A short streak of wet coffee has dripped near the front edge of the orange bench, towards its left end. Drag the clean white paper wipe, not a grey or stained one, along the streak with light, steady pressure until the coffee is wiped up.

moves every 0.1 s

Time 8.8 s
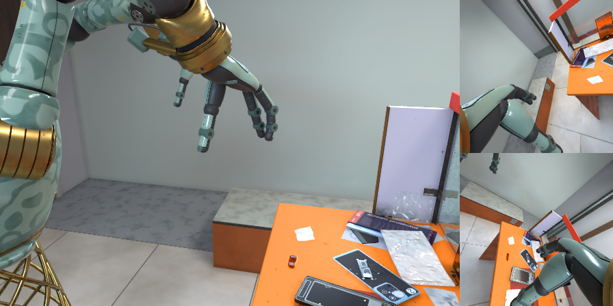C519 R504533366500600500581500559080t513490603i518589604m503590605e445482382 L486534438500600500419500441081t513510603i518411604m503411605e419497454

R498500500 L498500500
Rt506503501i500503499m500501500
Rt531522501i501508497m500508499
Rt549548489i503521488m500519496
Rt544570472i504527481m500530487
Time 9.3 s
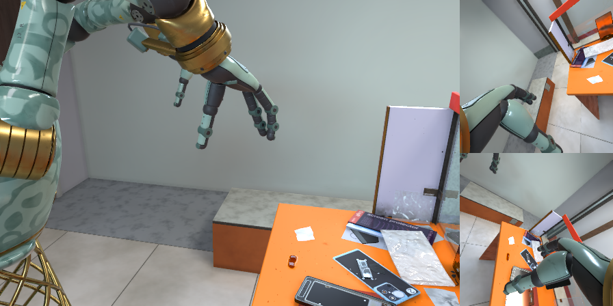C519 R504533366500600500581500559078t541507604i519597601m503598605e445482382 L486534438500600500419500441081t513510603i518411604m503411605e419497454

R499499500t512577460i504524481m500529483
Rt488557467i502514486m500516489
Ri501505494m500508493
Ri500502497m500505495
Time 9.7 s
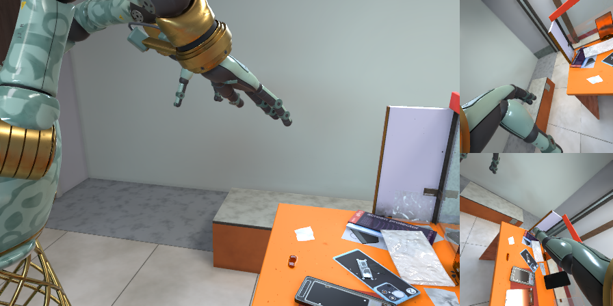C519 R504533366500600500581500559026t554582565i522619584m503624590e445482382 L486534438500600500419500441081t513510603i518411604m503411605e419497454

Rt494504498i500500499
Rt496502499i500500499e500499498
Re497496493
Ri500501499e495495490
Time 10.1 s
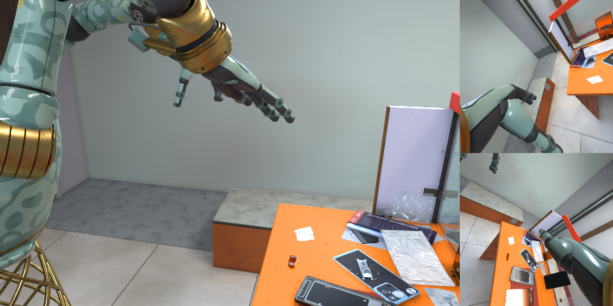C519 R504533366500600500581500559023t547587563i522617586m503629586e444481381 L486534438500600500419500441081t513510603i518411604m503411605e419497454

R500503504t500501500i501504495
R502508509500501500500
R504516517500503500500 L499500501
R507523524500505499500
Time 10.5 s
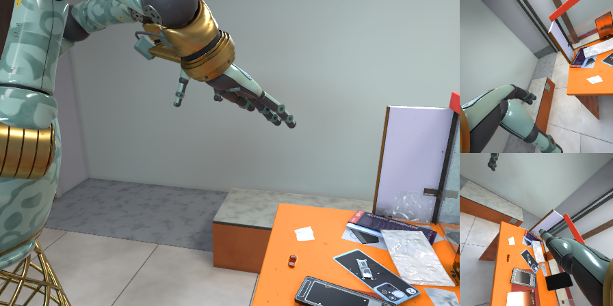C519 R506537370499600500582500557023t547587563i522618584m503629586e444482382 L486534438500600500419500441081t513510603i518411604m503411605e419497454

R508529528500505499500e504506511
R509533530500505500500e505502502
R509534530500506500500e509504504
R508535529501506499500e514506504
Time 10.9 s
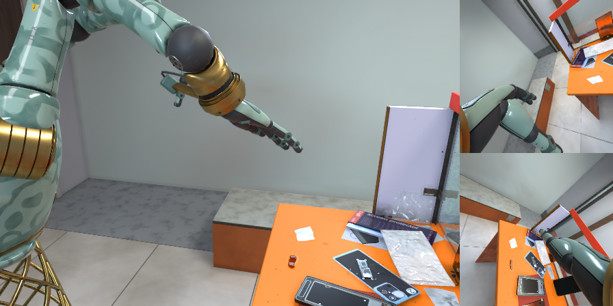C519 R510551383499600500586501550023t547587563i522618584m503629586e446484386 L486534438500600500419500441081t513510603i518411604m503411605e419497454

R508537528501506499500e519504498
R509538528500506499500e524507498
R508538527500505499500e526513504
R507539525501505500500e525520514
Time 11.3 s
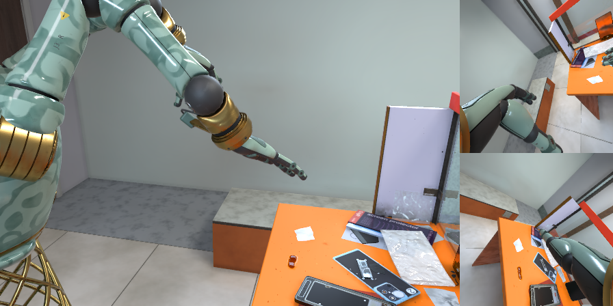C519 R514568395500600499590500543023t547587563i522618584m503629586e454487387 L486534438500600500419500441081t513510603i518411604m503411605e419497454

R506540523501506500500e523527522
R506541522500506499500e520532525
R506540520500505499500e517534524
R505539517500505499500e515535521
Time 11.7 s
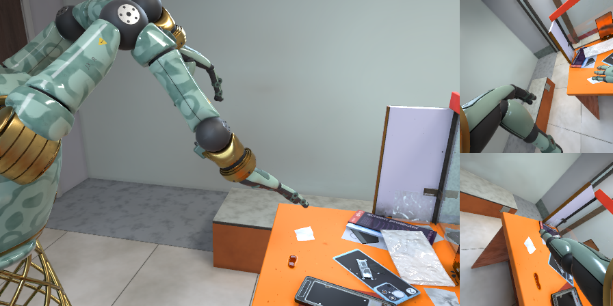C519 R517586404499600499594501535023t547587563i522618584m503629586e462499397 L486534438500600500419500441081t513510603i518411604m503411605e419497454

R504534513501505499500e512531516
R502528510501504499500e509527511
R501520507
R500513504500502500500
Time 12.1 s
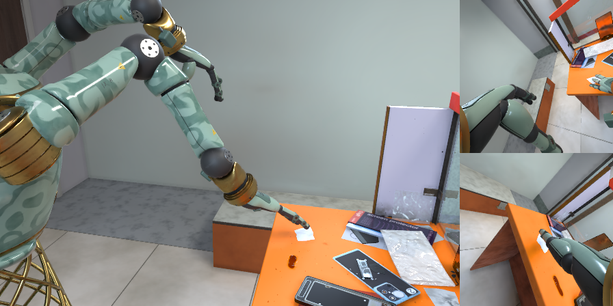C519 R519599409500600500596500529023t547587563i522618584m503629586e466511402 L486534438500600500419500441081t513510603i518411604m503411605e419497454

R499506502
R499502501
R499500500
hold
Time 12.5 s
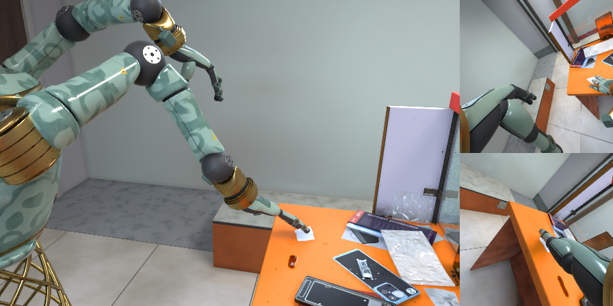C519 R519601409500600500596500528023t547587563i522618584m503629586e466512403 L486534438500600500419500441081t513510603i518411604m503411605e419497454

hold
hold
hold
R498499500
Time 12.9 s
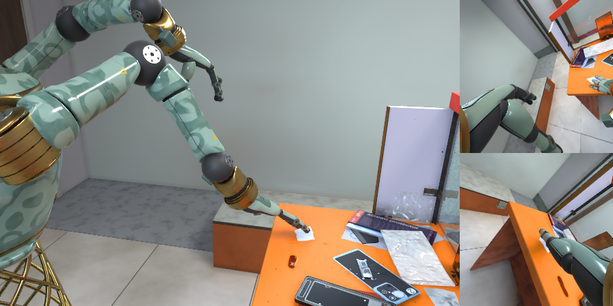C519 R519600409500600500596500528023t547587563i522618584m503629586e466512403 L486534438500600500419500441081t513510603i518411604m503411605e419497454

hold
R498499500
hold
hold
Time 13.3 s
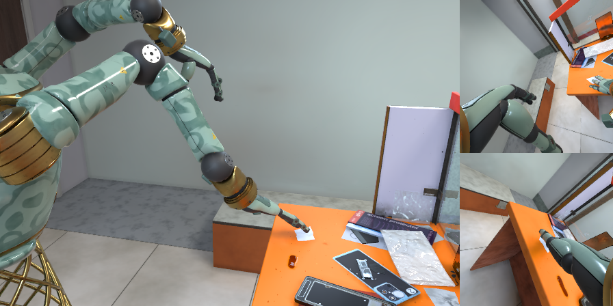C519 R519600409500600500596500528023t547587563i522618584m503629586e466512403 L486534438500600500419500441081t513510603i518411604m503411605e419497454

hold
R498501502
R497503503e503504500
R497504503e504504499
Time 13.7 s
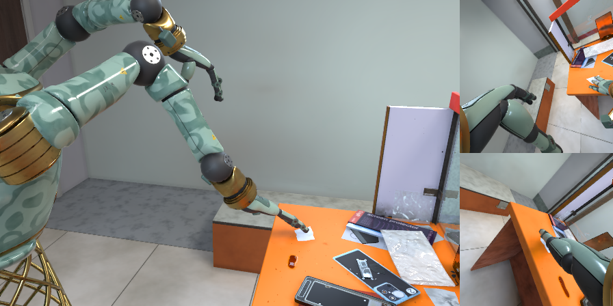C519 R518601410500600500596500528023t547587563i522618584m503629586e466512403 L486534438500600500419500441081t513510603i518411604m503411605e419497454

R497504502e504504499
R498505500e504504499
R499505500
R499505500
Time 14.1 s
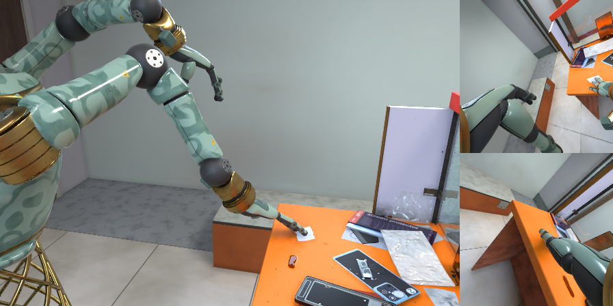C519 R518603411500600500596500528024t547587563i522618584m503629585e467514403 L486534438500600500419500441081t513510603i518411604m503411605e419497454

R498506500
R499507500m501499502e506506498
R500499500i500501498m501498503e502499498
Ri500502498m501496504e500498499
